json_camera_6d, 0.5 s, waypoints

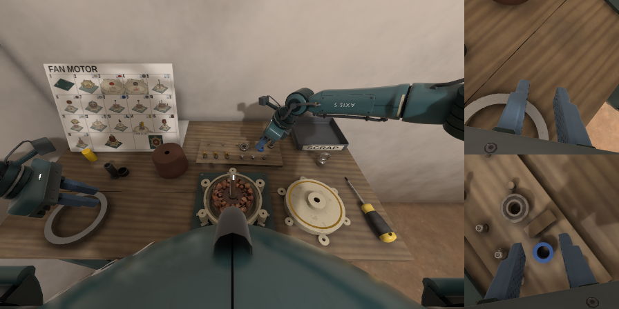R 105 -46 628, -37 46 81, 46 -66 59, 38. L -345 103 421, 44 41 80, 50 63 -60, 28. Base. Head 0 49. Camera 490, 0 -66 -75
{"right": {"position": [0.105, -0.046, 0.628], "rotation": [-0.807, -0.590, -0.034, 0.460, -0.664, 0.590], "gripper": 0.038}, "left": {"position": [-0.345, 0.103, 0.421], "rotation": [0.747, -0.660, -0.077, 0.496, 0.632, -0.596], "gripper": 0.028}, "base": [0.000, 0.000, 0.000], "head": [0.001, 0.849]}

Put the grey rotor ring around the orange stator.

{"right": {"position": [0.106, -0.045, 0.629], "rotation": [-0.807, -0.589, -0.034, 0.460, -0.664, 0.590], "gripper": 0.038}, "left": {"position": [-0.430, 0.143, 0.457], "rotation": [0.820, -0.535, -0.205, 0.301, 0.706, -0.641], "gripper": 0.028}, "base": [0.000, 0.000, 0.000], "head": [0.002, 0.849]}
